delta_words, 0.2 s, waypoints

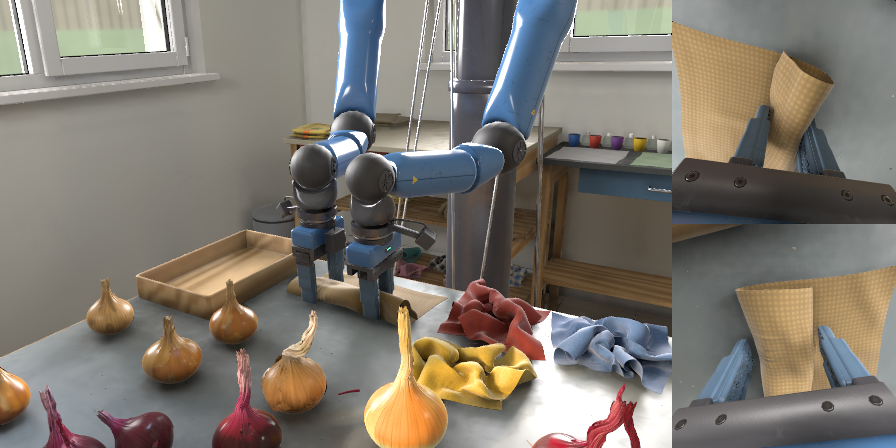R -38 433 968, 3 100 4, 58 -5 81, 70. L 56 433 886, 5 100 7, -58 9 -81, 32. Base. Camera 452, -1 31 95, 100 3 0

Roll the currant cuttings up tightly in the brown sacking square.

R left 1 near 1 tipaway 0 close 3 L close 1 B500500500
